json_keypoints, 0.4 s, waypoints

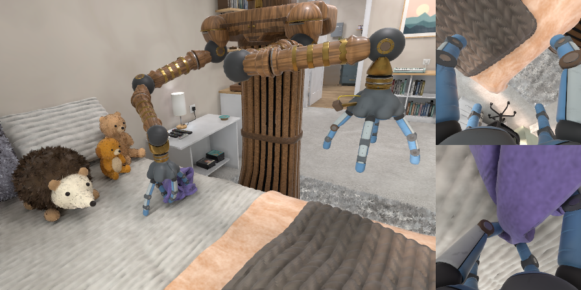R 705 -84 19, 0 0 -100, 3 100 0, 1, tips 0 -8 180, 121 0 174, 0 13 180, -116 0 177. L 518 594 300, 0 0 -100, 0 -100 0, 195, tips 0 110 179, 110 0 179, 0 -110 179, -110 0 179. Base. Camera 1304 660 618, -74 -56 -37, -59 81 -7
{"right": {"points": [705.4, -84.5, 139.3, 704.5, -94.9, 19.3, 705.2, -73.5, 19.3], "thumb": [0.0, -8.2, 179.9], "index": [121.1, -0.1, 174.5], "middle": [0.1, 12.8, 179.9], "ring": [-115.7, 0.0, 176.6]}, "left": {"points": [518.2, 594.1, 419.6, 517.7, 486.3, 299.7, 518.0, 701.7, 299.5], "thumb": [0.0, 109.7, 178.9], "index": [109.7, 0.0, 178.8], "middle": [0.0, -109.8, 178.8], "ring": [-109.9, 0.0, 178.8]}, "base": [0.0, 0.0, 0.000]}

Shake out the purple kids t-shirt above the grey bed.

{"right": {"points": [704.0, -85.4, 149.5, 703.8, -95.4, 29.5, 704.5, -75.4, 29.5], "thumb": [0.0, 25.1, 155.2], "index": [116.0, -0.1, 177.1], "middle": [0.0, -32.5, 142.4], "ring": [-115.2, 0.0, 176.8]}, "left": {"points": [518.3, 594.0, 419.6, 517.8, 486.3, 299.6, 518.1, 701.7, 299.6]}, "base": [0.0, 0.1, 0.000]}
